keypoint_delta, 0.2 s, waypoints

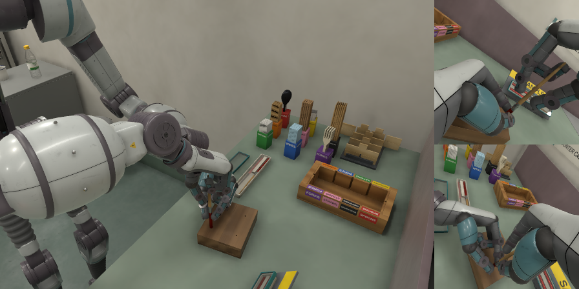R -20 557 559, 0 100 -1, 95 0 32, 4, tips 21 40 153, 24 76 155, 9 54 85. L -15 622 566, -21 35 -91, -97 1 23, 0, tips 21 -45 153, 25 -68 155, 9 -55 78. Camera 706, 0 58 81, 100 0 0

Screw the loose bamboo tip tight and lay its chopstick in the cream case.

R501499497500499495502499512t500499501i500499500m500500503 L500500500t502488497i502512495m500500500
